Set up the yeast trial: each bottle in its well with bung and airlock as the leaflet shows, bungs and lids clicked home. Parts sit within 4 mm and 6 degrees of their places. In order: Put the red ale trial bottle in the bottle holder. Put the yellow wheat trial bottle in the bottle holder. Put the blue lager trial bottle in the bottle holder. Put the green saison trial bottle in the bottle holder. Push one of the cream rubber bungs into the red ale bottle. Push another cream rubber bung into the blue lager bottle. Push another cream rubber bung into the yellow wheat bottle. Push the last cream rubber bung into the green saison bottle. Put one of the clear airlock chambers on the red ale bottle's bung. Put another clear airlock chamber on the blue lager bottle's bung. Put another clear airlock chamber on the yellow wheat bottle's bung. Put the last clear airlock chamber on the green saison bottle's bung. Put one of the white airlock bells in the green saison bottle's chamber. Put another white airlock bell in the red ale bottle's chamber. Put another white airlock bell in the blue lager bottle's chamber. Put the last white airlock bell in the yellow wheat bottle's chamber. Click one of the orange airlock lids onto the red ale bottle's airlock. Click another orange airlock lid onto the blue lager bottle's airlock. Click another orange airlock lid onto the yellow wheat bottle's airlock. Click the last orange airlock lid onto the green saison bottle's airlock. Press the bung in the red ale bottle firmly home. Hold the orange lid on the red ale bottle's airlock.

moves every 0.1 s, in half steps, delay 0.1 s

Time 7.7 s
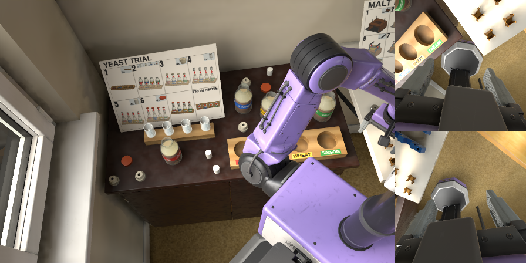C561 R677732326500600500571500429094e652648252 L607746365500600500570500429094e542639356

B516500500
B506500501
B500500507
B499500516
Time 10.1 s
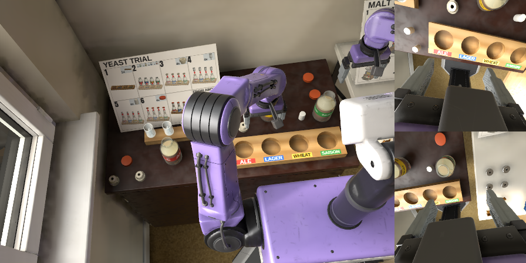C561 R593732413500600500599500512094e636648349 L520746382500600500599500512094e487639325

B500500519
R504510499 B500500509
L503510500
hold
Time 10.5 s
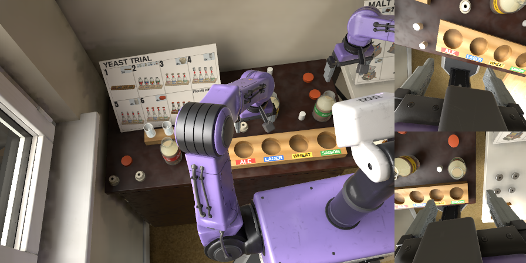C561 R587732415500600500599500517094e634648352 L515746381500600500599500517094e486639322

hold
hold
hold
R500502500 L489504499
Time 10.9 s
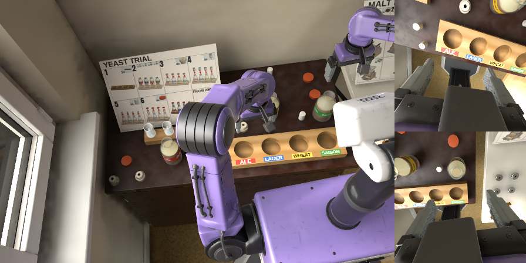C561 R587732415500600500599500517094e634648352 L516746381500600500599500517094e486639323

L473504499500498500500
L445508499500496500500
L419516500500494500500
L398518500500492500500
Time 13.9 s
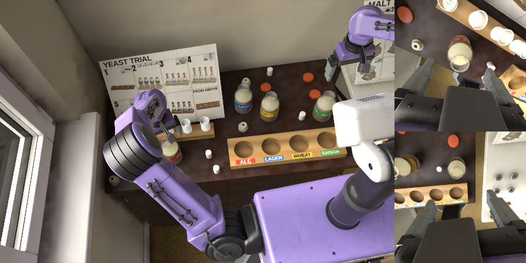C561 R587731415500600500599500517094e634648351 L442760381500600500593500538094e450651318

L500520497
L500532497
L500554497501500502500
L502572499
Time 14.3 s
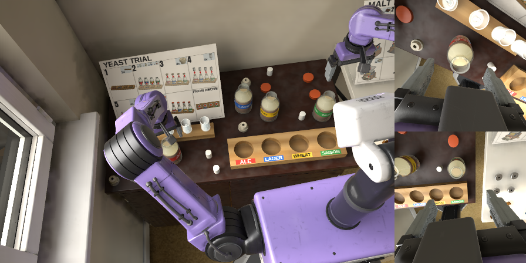C561 R588731414500600500599500517094e634648351 L442764380500600500593500538094e450652320

L502584499
L500586500
L500584500
L500580500
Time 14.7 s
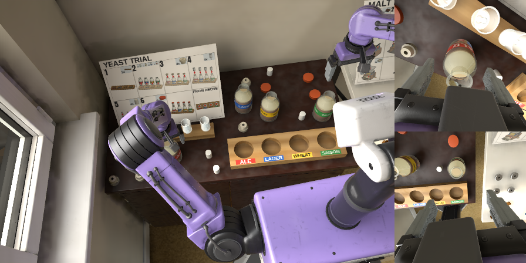C561 R588731415500600500599500517094e634648351 L442777380500600500593500538094e449657326

L500564500
L500546500
L500528500
hold
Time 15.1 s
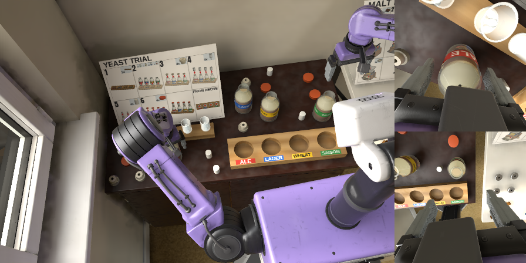C561 R587731415500600500599500517094e634648351 L442786380500600500593500538094e449663332

hold
hold
L500510500500500500460
L500510500500500500460
L500510500500500500460
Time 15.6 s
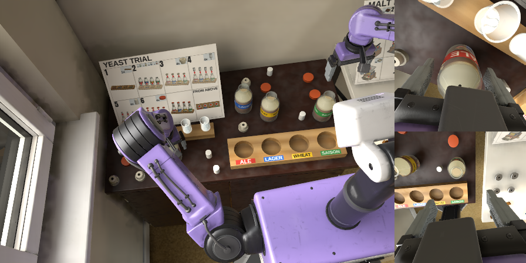C561 R588731415500600500599500517094e634648351 L442787380500600500593500538079e448664333

L500510500500500500460
L500510500500500500490
L500510500500500500490
L500502500500500500490
L500490500e496490485
L501478502
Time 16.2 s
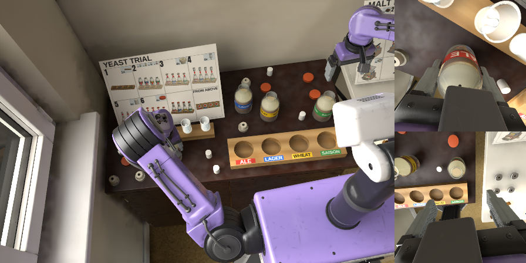C561 R587731415500600500599500517094e634648351 L442786380500600500593500538068e448663332

L503472500
L502476499
L502488499
hold
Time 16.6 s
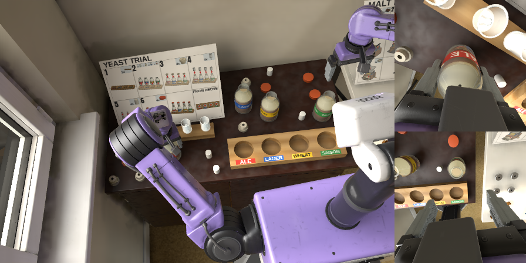C561 R588731415500600500599500517094e634648351 L442781380500600500593500538068e448660329

hold
hold
hold
L502494499500496500500
L504480499500490500500
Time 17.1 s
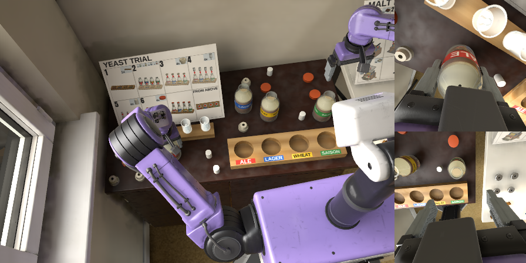C561 R587731415500600500599500517094e634648351 L442780380500600500593500538068e449660329

L513456500500480500500
L528440500500470500500
L555438501500460500500
L581452500500454500500
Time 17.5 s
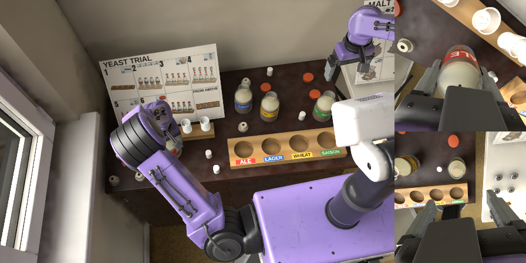C561 R587731415500600500599500517094e634648351 L445771380500600500586500551068e455652325

L597474500500452500500
L602492500500452500500e575472515
L602504500500452500500
L601508502502450499500
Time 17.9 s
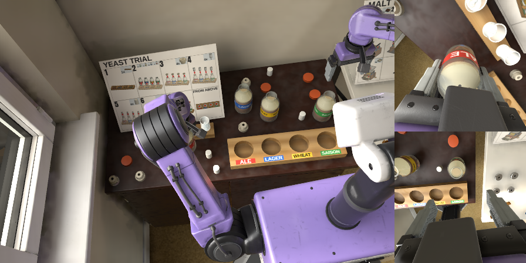C561 R588731415500600500599500517094e634648351 L460765380499600500570500572068e466647327

L601508502502450499500
L602508500502450499500
L603506502500452500500
L605508501500452500500
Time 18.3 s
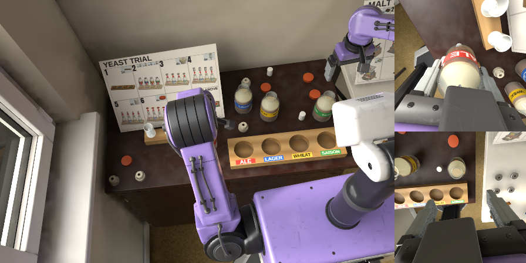C561 R587731415500600500599500517094e634648351 L481765381499600501540500592068e485644330

L609508502500452497500
L611512501500452497500
L597526500502460499500e563514510
L574544501500470500500e539524522
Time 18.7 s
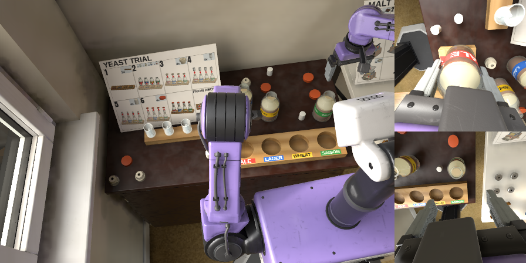C561 R588731415500600500599500517094e634648351 L498765381500600500513500599068e497644331

L543550501e516526528
L517544501e505522525
L503528500502498499500e499510514
Le498504504
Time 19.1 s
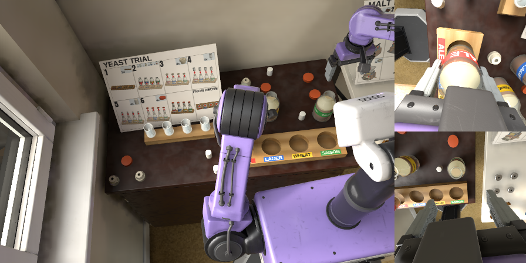C561 R588731415500600500599500517094e634648351 L508773381500600500500500600068e503649336

hold
hold
hold
L499516498
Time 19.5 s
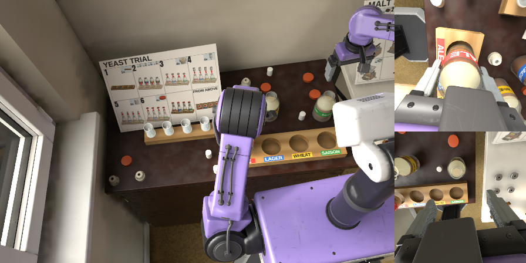C561 R588731415500600500599500517094e634648351 L508773381500600500499500600068e503649335

L499524498
L499530498
L500532500
L500530500
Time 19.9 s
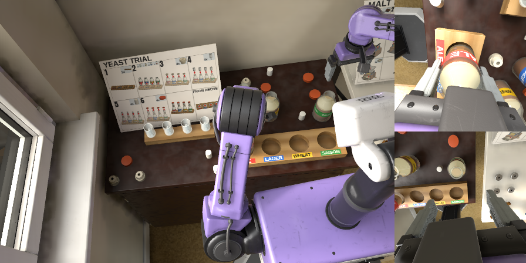C561 R587731415500600500599500517094e634648351 L508776381500600500499500600068e503650337

L502530499
L502528499
L500526500500500500500
hold
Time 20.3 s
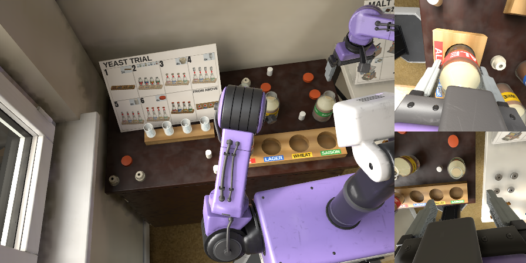C561 R588731414500600500599500517094e634648351 L508780381500600500499500600068e503653340

hold
hold
hold
hold
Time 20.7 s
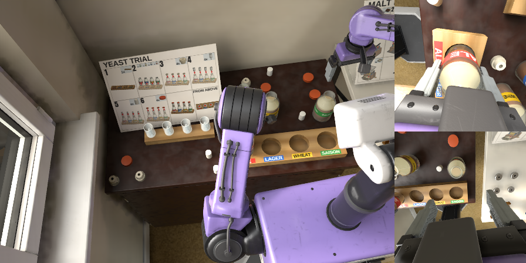C561 R588731414500600500599500517094e634648351 L508780381500600500499500600068e503653340

L499522498
Le485508510
Le470508514
Le459510516
Le456512516
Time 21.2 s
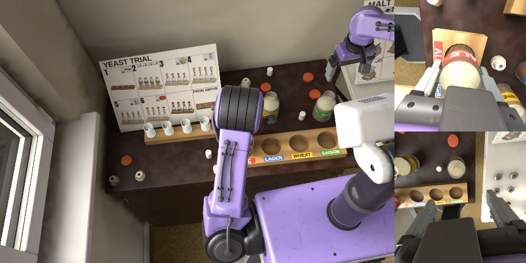C561 R588731414500600500599500517094e634648351 L508780381500600501499499600068e501653340

L499524498e456514516
L500530500e464518517
L499534498499502498500e476520518
L497536497503502495500
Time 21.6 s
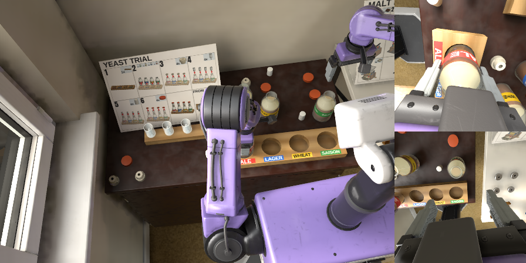C561 R588731414500600500599500517094e634648351 L508780381499600501499499600068e494654342

L496536495508502491500
L497536497502502496500
L500536500492502506500
L503536503483502514500
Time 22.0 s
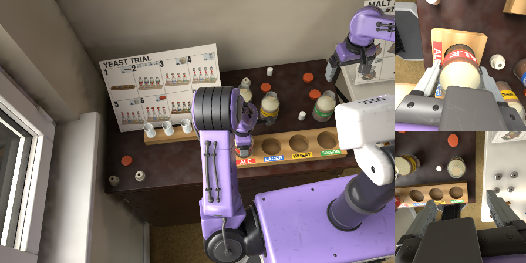C561 R588731414500600500599500517094e634648351 L508780381504600505499495600068e490653342

L503536503483502514500
L500534500495502504500
L498534494509502495500
L495534491517502489500
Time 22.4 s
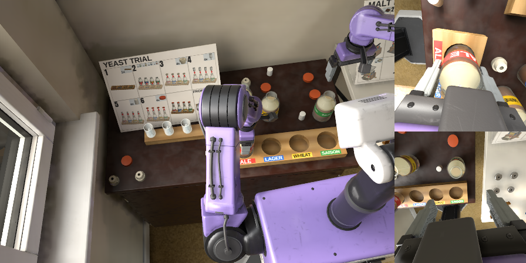C561 R588731414500600500599500517094e634648351 L509780382498600496499504600068e493655343

L495534491515502490500
L497534497503502497500
L501534502491502508500
L503534503483502514500
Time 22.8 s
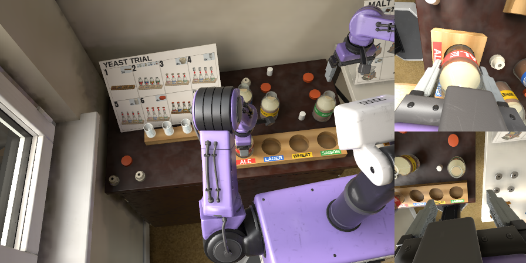C561 R588731414500600500599500517094e634648351 L508780381503600504499496600068e491654342

L503534503485502513500
L502534499497502505500
L498534494507502496500
hold
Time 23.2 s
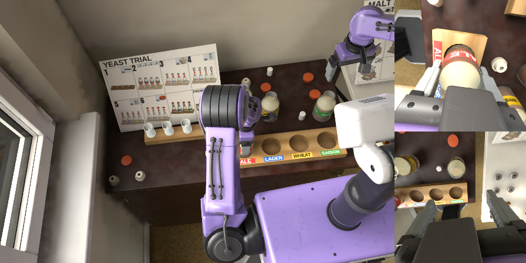C561 R588731414500600500599500517094e634648351 L509780382497600496499504600068e494655343

hold
L500534497500502500500
hold
hold
L500526497
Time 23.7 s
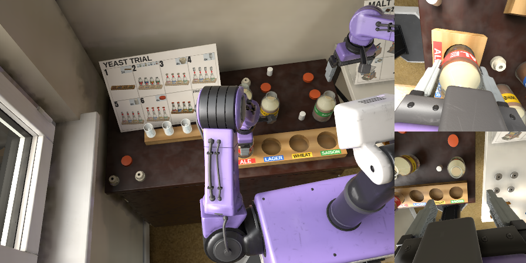C561 R588731414500600500599500517094e634648351 L508781382500600500499500600068e493654343

L499520498
L499512498
L500510500500500500518
L500508500
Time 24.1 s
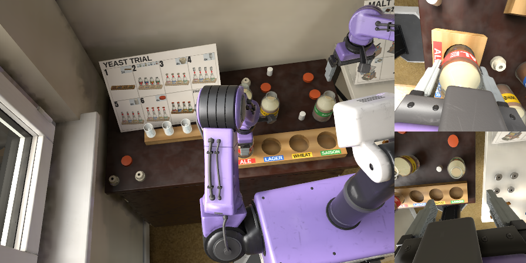C561 R588731415500600500599500517094e634648351 L508780382500600500499500600068e493654342

hold
hold
L499510498
hold
hold
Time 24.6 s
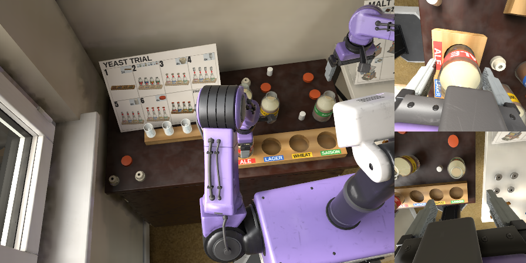C561 R588731415500600500599500517094e634648351 L508780381500600500499500600086e493654342

hold
L500498500
L500480500
L500450500
L502430499500504500500
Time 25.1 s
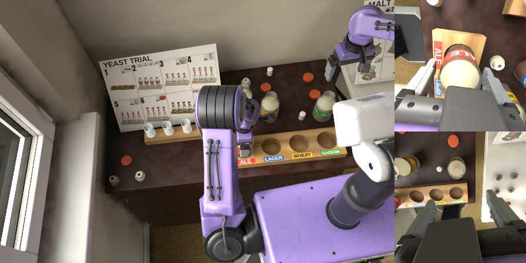C561 R588731415500600500599500517094e634648351 L508778382500600500499500600086e492652341

L502434499500522500500e470464458
R497510497500500500470 L502456499498542501500e461480473
R491516495497504503500 L500480500498558501500
R477522491491508505500 L498494501498566501500
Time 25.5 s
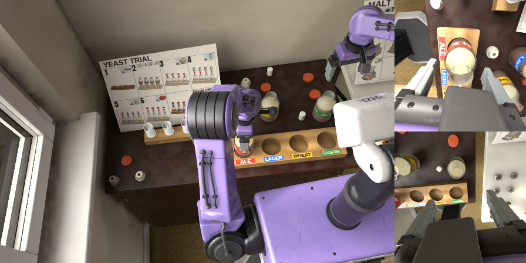C561 R588731414500600500599500517085e634648351 L508765381500600500511500599086e488646333

R458530481481518511500 L498500501500568500500
R439538471472526516500 L500500500500568500500
R424542462464532520500 L500500500500568500500
R418546459460536523500 L500500500498568501500e456512503
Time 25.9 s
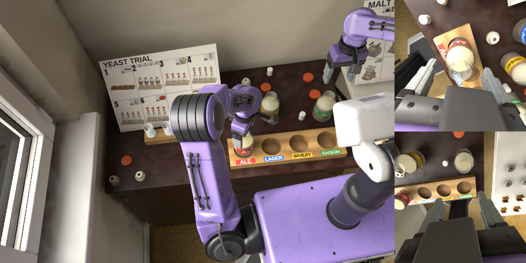C561 R579735410492599487600509504064e630651357 L508762382500600500556500583086e479646332

R417544460458540525500 L500500500498568501500
R418542462457542526500 L500500500500568500500
R419540463455540525500e502550543 L500502500500568500500
R421540465457540526500 L502502499500568500500
